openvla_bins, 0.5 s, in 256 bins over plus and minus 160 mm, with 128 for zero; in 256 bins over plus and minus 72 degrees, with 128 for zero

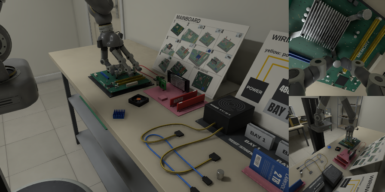R -130 -116 1013, 17 90 39, 84 8 -54, 11, tips 0 -19 176, 30 109 170, 0 15 178, -30 105 172. Camera 434, -2 -88 -47

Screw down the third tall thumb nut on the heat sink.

128 128 128 129 158 145 23 128 121 130 128 128 128 128 138 131 128 130 127
